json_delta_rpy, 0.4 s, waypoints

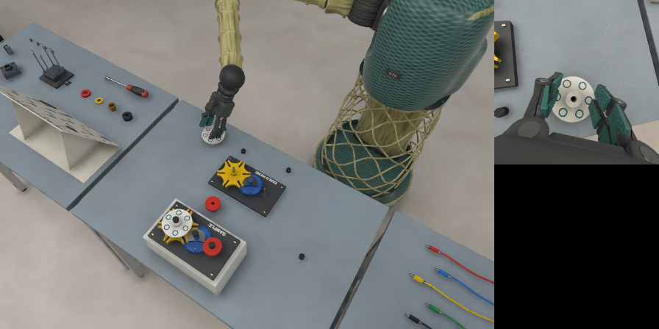R 750 -419 57, 43 -13 -89, -28 -96 0, 58. Camera 1325 259 1173, -41 -35 -84, -65 76 0

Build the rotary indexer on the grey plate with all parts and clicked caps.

{"arm": {"position": {"x": 2.7, "y": -0.8, "z": -10.5}, "rotation": {"roll": 0.0, "pitch": -0.1, "yaw": 0.1}}}
